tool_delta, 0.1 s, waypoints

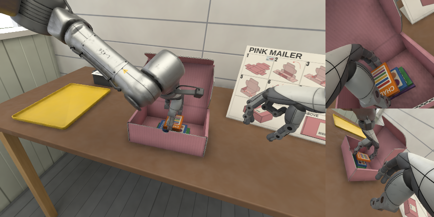R 249 259 346, -15 97 21, -55 -26 79, 44, tips 14 21 134, 26 81 135, 7 81 136, -11 43 71. L 50 343 488, 0 100 0, -26 0 -97, 75, tips 11 -6 134, 26 -97 135, 8 -97 135, -11 -47 60. Base. Camera 411, 2 52 85, 100 -3 0

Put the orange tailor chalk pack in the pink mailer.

R500500500499499500501t500500500i500499500m500500499r500500500 L500500513500501500486t500490500i499504501m500506500r500501500 B500500500
